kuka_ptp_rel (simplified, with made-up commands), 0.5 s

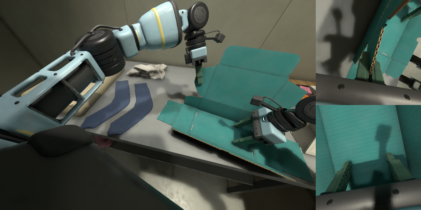R joints 130 41 -101 98 108 -64 -41, 542 -131 818, -1 39 -92, 100 4 0, 69. L joints 133 17 -86 54 118 -93 -28, 624 73 944, -18 -41 -90, -91 -29 31, 3. Torso joints 291. Base. Head 30 47. Camera 216 40 1192, 59 34 -73, 50 -87 0

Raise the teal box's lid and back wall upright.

R: PTP_REL {A1 -0.14, A2 -0.10, A3 -0.06, A4 -0.10, A5 -0.06, A6 0.09, A7 -0.02}
R: GRIP(69.8)
L: PTP_REL {A1 -0.94, A2 -1.21, A3 0.77, A4 -3.98, A5 0.43, A6 -1.49, A7 -22.12}
L: GRIP(0.2)
SET_torso({t1 1.1})
